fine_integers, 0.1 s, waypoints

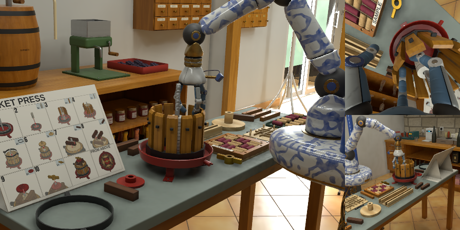R 444 248 187, 0 -2 -100, 6 100 -2, 60, tips 0 -64 149, 22 12 146, -21 12 146. Base. Camera -416 1544 572, 57 -78 -25, -80 -59 4
44428,24758,18722,-869,-31364,320,6008,0,-6448,14851,2202,1249,14632,-2096,1235,14636,0,0,0

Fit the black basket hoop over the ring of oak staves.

43683,25322,25602,-854,-31378,265,6558,0,-7017,14695,2310,1295,14643,-2304,1367,14680,0,0,0
